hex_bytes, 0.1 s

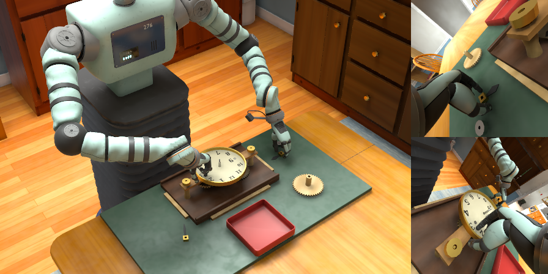R -51 1160 1222, 0 100 0, 71 0 71, 14, tips 12 21 105, 13 58 106, 6 37 62. L 219 1238 1413, 0 100 0, -58 0 82, 18, tips 12 -18 104, 12 -60 105, 6 -37 59. Base. Camera 1264, -2 63 77, 100 3 0

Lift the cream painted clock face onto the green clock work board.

800800800800800800D26800800800800800800800800800800800800800800800CC97FF7D47FF80D82A801800800800800800800
